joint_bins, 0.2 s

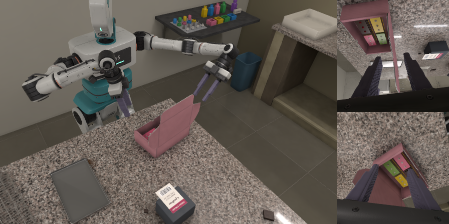R joints 115 46 -82 98 112 -97 12, 456 -168 263, 14 22 -97, -73 68 5, 61. L joints 95 29 -64 42 116 -100 -66, 602 162 252, -2 -71 -71, 100 0 -3, 47. Torso joints 331. Base. Camera 1174 -690 1044, -50 55 -67, 70 71 6

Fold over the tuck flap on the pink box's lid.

119 132 135 117 129 138 98 90 121 133 126 144 130 140 132 73 130 128 128 128
